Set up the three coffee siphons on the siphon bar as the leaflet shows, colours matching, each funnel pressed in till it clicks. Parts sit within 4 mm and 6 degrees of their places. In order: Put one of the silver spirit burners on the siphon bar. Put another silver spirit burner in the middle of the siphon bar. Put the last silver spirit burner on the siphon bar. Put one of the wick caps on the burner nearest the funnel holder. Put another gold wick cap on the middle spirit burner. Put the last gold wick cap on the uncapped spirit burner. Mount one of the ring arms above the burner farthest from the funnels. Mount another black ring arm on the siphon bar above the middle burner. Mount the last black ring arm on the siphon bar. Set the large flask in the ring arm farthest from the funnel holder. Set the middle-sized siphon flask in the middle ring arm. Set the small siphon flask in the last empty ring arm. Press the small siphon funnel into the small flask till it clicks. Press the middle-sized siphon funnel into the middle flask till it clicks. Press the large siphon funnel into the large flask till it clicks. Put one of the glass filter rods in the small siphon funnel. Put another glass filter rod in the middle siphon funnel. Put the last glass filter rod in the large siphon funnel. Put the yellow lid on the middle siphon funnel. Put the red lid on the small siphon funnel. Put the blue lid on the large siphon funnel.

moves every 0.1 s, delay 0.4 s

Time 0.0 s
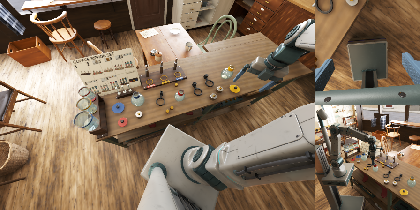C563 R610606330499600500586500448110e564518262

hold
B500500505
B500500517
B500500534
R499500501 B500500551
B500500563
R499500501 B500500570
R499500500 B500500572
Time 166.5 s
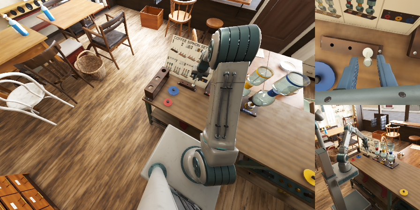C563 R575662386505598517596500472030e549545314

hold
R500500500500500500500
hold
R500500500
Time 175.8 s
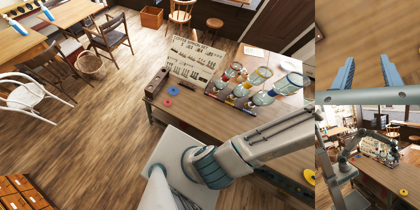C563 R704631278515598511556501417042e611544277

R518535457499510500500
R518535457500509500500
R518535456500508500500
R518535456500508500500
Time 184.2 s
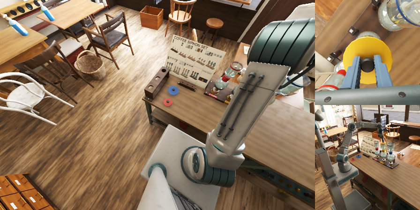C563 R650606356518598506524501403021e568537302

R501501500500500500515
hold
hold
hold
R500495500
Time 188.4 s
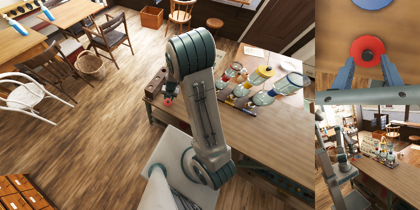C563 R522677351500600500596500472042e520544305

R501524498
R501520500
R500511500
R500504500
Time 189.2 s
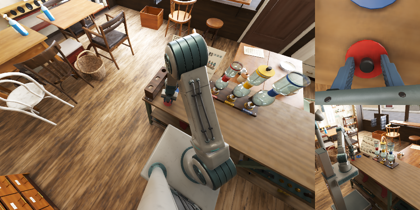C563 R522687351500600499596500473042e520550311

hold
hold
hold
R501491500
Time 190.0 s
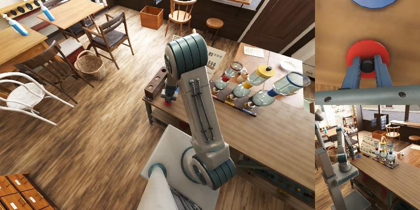C563 R522687351500600500596500473020e520550311

R533456507
R539459509
R542462510
R543464510
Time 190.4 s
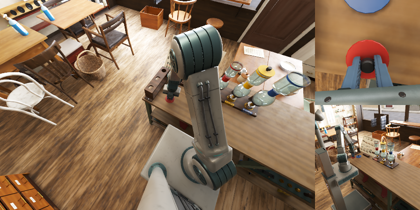C563 R527670352500600500596500473020e524539302

R544464510501500499500
R543464510
R543463510e515492492
R543464510
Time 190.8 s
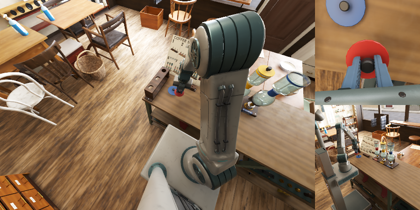C563 R544654356500600500596500473020e534532296

R543464510
R543464510
R543464510
R543464510
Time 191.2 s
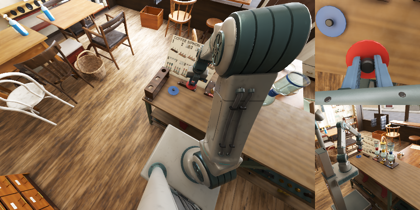C563 R562639360500600501596500473020e541528292

R543464510500501499500
R543464510
R542464510
R543464510501500500500
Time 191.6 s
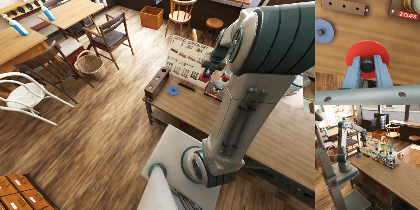C563 R577626364500600501596500473020e546527291

R543465510
R543469510
R542475511
R538490510
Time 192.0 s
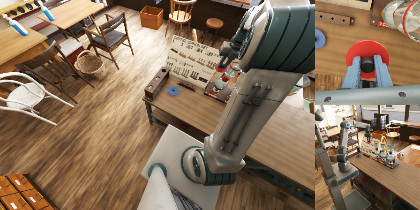C563 R595610368501600501596499472020e553528293

R530505507
R518516504e507511512
R508518502
R502512501
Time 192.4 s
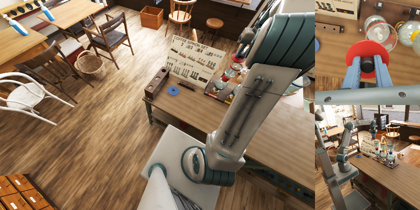C563 R613598373501600502596500472020e562533299

R500505500
hold
hold
hold
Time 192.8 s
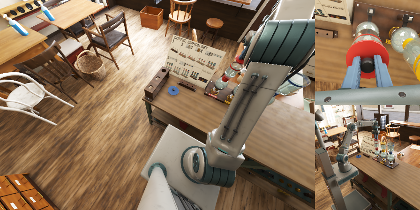C563 R620604374501600502596500472020e566538304

hold
R500506499
R500512499
R500515500
R500514501
R500512500
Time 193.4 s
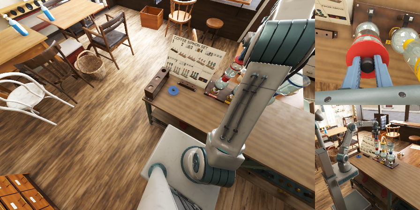C563 R620605375501600502596500472020e566538304

R500509500
R500505500
hold
R500500500
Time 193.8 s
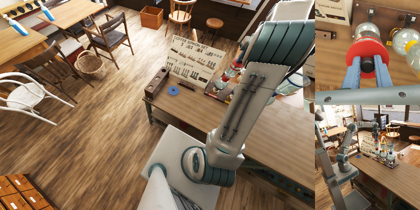C563 R620610374501600502596500472020e566538305

hold
R500500500500500500516
hold
hold
hold
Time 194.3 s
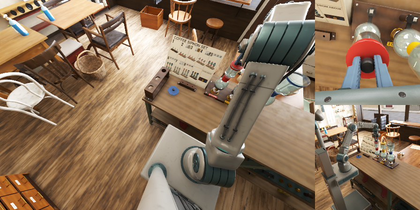C563 R620613375501600502596500472020e566539305

R500498500
R500491500
R500482500
R496473500
R490470500
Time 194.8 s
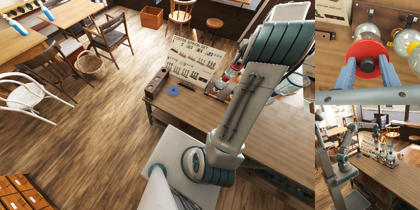C563 R620613375501600502596500472036e566539305

R478481500
R467498501501500499506
R459515502502500499500
R456526502503500500500
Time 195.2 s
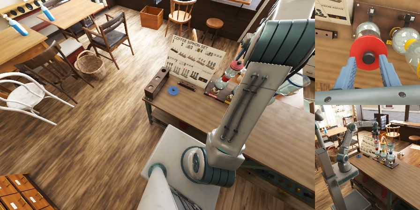C563 R618603375501600502596500472036e565537303

R456532501502500500500
R456534501502500499500
R455535502503500499500e478497496
R456535502503500500500e479499498
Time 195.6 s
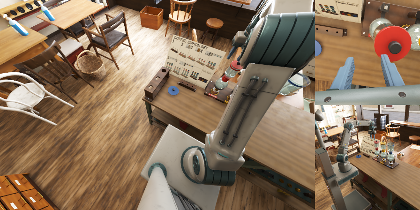C563 R603607375502600505596500472042e557532299

R457534502503500500500
R456535502503500500500
R455535502503500499500
R456534502503500499500
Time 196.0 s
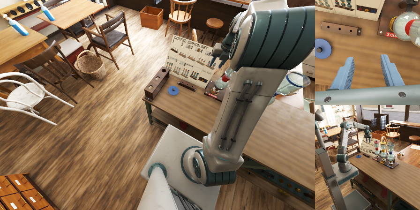C563 R586620376503600508596499472042e551531297

R456534502
R457535501502500500500
R457536502503499500500
R457537501503499500500
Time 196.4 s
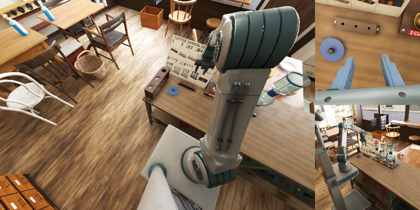C563 R568635377504599512596499472042e543532297

R461539501502500500500
R465542501
R473544501501500500500
R480543501
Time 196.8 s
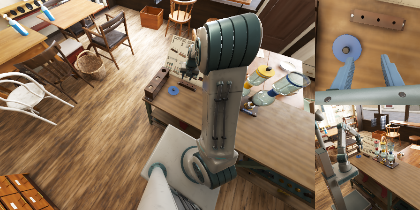C563 R550649377504599515596500473042e535535301

R489535500e489520516
R495525500e493515511
R499512500e498508506
R500504500e501502502
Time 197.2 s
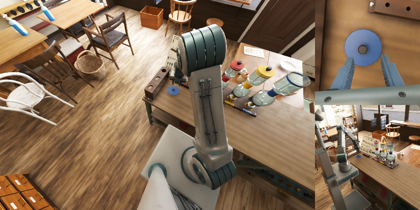C563 R536667377505599516596500472042e526543308

Re501499500
hold
hold
R501505503
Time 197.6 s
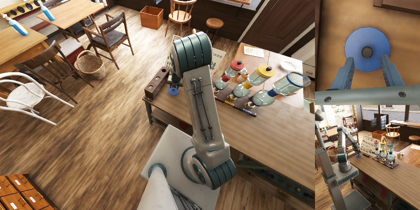C563 R534676378505598517596500472042e523550313

R502511506
R503519507
R502522504
R501520502
R500514501
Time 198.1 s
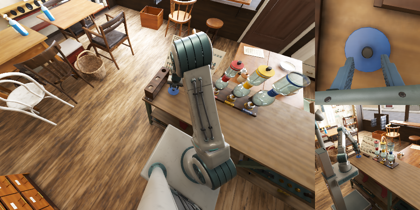C563 R534677378505598517596500472042e524551314

R500507500
R500502499
hold
R500500500500500500460
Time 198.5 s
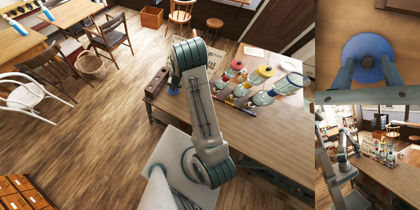C563 R535686380505599516596500472042e525557319

R500500500500500500460
R500500500500500500460
hold
hold
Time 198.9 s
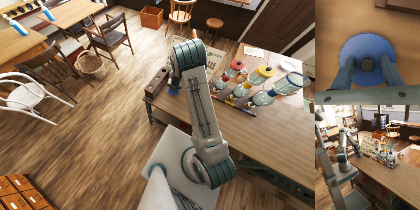C563 R535687380505598517596500472042e525558319

hold
R500490500
R501479499
R502466498
R505458496
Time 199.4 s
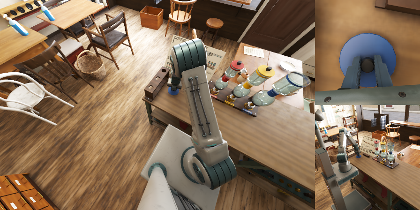C563 R535687380505599517596500472021e525558320

R509451493
R515448489
R521450485500501499500
R526453482
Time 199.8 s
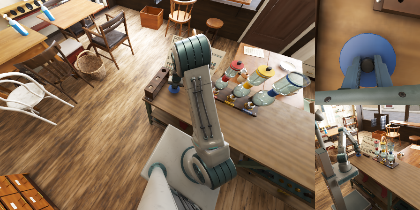C563 R536677379504598517596500472021e525553316

R529457480500502500500
R533460478
R537465477500502500500
R540468476499502499500
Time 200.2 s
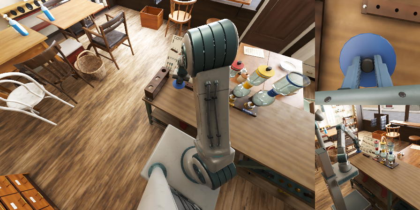C563 R542656375505598517596500472021e528539304

R542470476499503500500
R544472477500503500500e517486474
R545474478500503500500
R545474479500503499500
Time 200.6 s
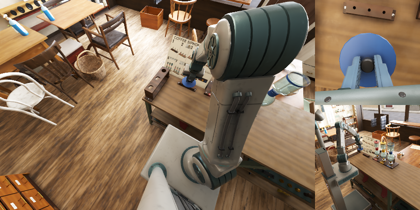C563 R558639364506598517595500469021e538526287

R546473480500503499500
R547473481500503500500
R547473482500503500500
R547474484500503500500
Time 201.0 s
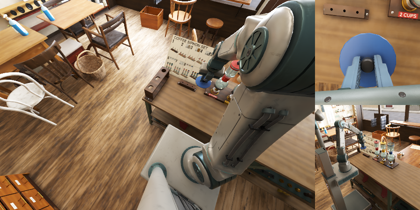C563 R575629356506598517594500466021e544522279

R547474485500503499500
R548473487500503499500
R548473488500503500500
R548473489500503500500
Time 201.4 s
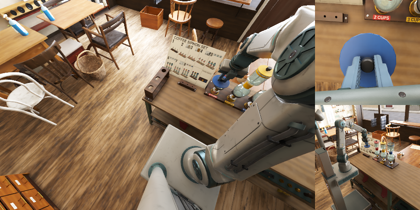C563 R594617348507598517592500462021e551519271

R549473490500504500500
R549473492500503499500e510506517
R549474494500503499500
R548474495500503499500
